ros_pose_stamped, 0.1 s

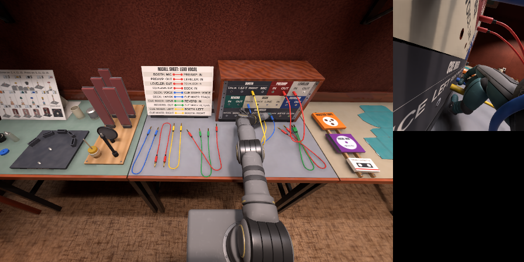R 706 -256 45, 52 -43 -74, -4 -88 48, 15, tips 12 19 91, 15 57 91, 5 37 55. Base. Head 0 49. Camera 18 159 710, 66 0 -75, 0 -100 0
pose: {position: {x: 0.7059, y: -0.2565, z: 0.0449}, orientation: {x: 0.931, y: 0.048, z: 0.266, w: 0.243}}
gripper: {position: 0.0150}
thumb: {thumb_x: 0.0125, thumb_y: 0.0195, thumb_z: 0.0909}
index: {index_x: 0.0147, index_y: 0.0572, index_z: 0.0912}
middle: {middle_x: 0.0053, middle_y: 0.0370, middle_z: 0.0550}
base: {forward: 0.0000, left: 0.0000, turn_left: 0.000}
head: {pan: -0.001, tilt: 0.851}

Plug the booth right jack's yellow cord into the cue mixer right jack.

pose: {position: {x: 0.7055, y: -0.2572, z: 0.0440}, orientation: {x: 0.932, y: 0.047, z: 0.264, w: 0.243}}
gripper: {position: 0.0133}
thumb: {thumb_x: 0.0138, thumb_y: 0.0211, thumb_z: 0.0908}
index: {index_x: 0.0146, index_y: 0.0586, index_z: 0.0912}
middle: {middle_x: 0.0053, middle_y: 0.0360, middle_z: 0.0629}
